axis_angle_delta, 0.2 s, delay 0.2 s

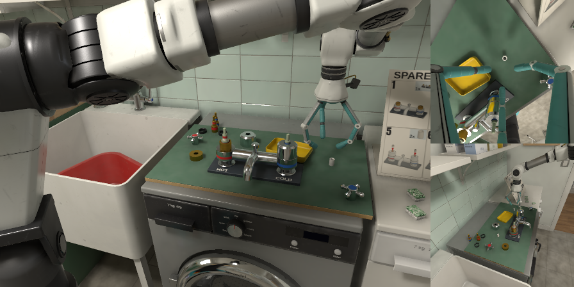R 206 -738 932, 0 -1 -100, -93 36 0, 56, tips 0 -33 182, 31 18 185, -30 17 183. Base. Camera -461 -253 1383, 85 -21 -48, -27 -96 -6

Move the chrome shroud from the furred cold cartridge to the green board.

position: 0.2 8.6 6.1; rotation: 0.04 0.05 1.00 6.0; gripper: 6.2; thumb: 0.0 -0.4 0.3; index: 0.1 0.0 0.1; middle: -0.2 0.1 0.2
base: 0.0 0.0 0.0
